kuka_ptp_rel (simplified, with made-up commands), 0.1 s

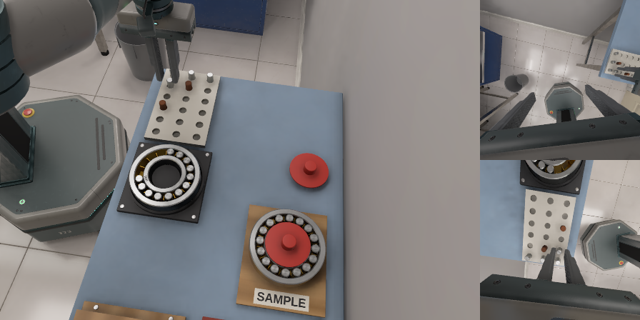R joints 102 56 -114 121 -92 74 -5, 506 -304 46, 0 0 -100, -93 36 0, 22. L joints 109 15 -90 103 -71 91 -93, 519 -14 252, 0 0 -100, 0 -100 0, 128. Torso joints 692. Camera 511 -854 620, 15 48 -87, 97 -23 4

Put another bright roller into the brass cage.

R: PTP_REL {A1 0.16, A2 -0.23, A3 -0.79, A4 -0.13, A5 -0.21, A6 -0.66, A7 0.07}
